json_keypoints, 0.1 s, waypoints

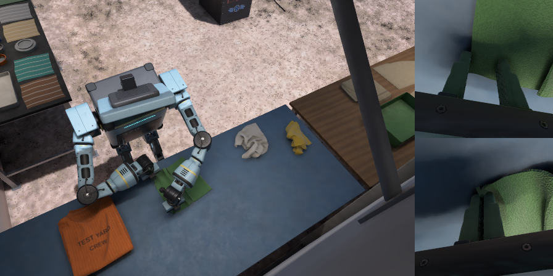R 301 -37 817, 0 13 -99, -6 99 13, 3. L 529 -18 816, 1 0 -100, -6 100 0, 32. Base. Camera 1028 -216 2323, -45 33 -83, 52 85 6
{"right": {"points": [300.7, -52.6, 936.5, 301.5, -48.6, 816.0, 300.1, -25.8, 818.9]}, "left": {"points": [528.0, -18.0, 936.2, 527.5, 8.2, 816.3, 530.7, -43.9, 816.2]}, "base": [0.0, 0.0, 0.000]}

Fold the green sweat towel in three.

{"right": {"points": [301.3, -52.3, 931.5, 301.5, -49.3, 811.1, 300.5, -29.4, 813.2]}, "left": {"points": [528.2, -15.2, 934.7, 527.6, 7.5, 814.7, 530.4, -37.6, 814.7]}, "base": [0.0, -0.4, 0.000]}
